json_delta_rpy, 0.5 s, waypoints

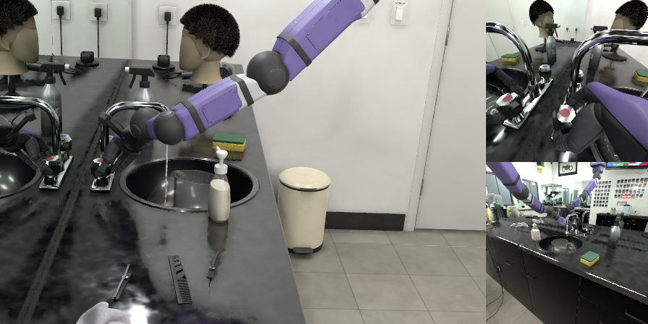R 32 636 61, 4 56 -82, 100 -8 0, 46, tips 15 17 122, 21 79 123, 4 78 123, -13 73 119, -27 76 107. Camera -1613 424 730, 93 -8 -36, -6 -100 6

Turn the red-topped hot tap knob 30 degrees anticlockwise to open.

{"arm": {"position": {"x": -2.6, "y": 0.4, "z": 0.2}, "rotation": {"roll": 0.0, "pitch": 0.8, "yaw": 0.7}, "grip": 0.29, "thumb": {"thumb_x": 3.6, "thumb_y": 37.1, "thumb_z": -13.9}, "index": {"index_x": -1.0, "index_y": -25.3, "index_z": -4.4}, "middle": {"middle_x": -0.1, "middle_y": -15.3, "middle_z": -3.9}, "ring": {"ring_x": 0.0, "ring_y": -1.5, "ring_z": 0.0}, "little": {"little_x": 0.0, "little_y": -2.3, "little_z": 0.3}}}
